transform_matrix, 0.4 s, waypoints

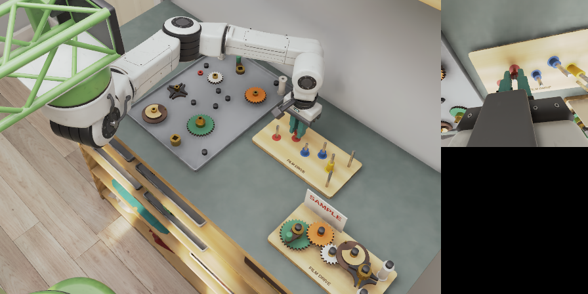R 829 -185 872, 0 0 -100, 0 -100 0, 16. Base. Camera 87 -632 1916, 42 43 -80, 70 -71 -2
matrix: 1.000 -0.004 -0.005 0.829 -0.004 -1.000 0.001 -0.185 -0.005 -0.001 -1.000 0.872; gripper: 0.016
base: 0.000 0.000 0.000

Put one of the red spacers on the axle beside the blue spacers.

matrix: 1.000 -0.003 -0.006 0.829 -0.003 -1.000 0.003 -0.185 -0.006 -0.003 -1.000 0.861; gripper: 0.000
base: 0.000 0.000 -0.001
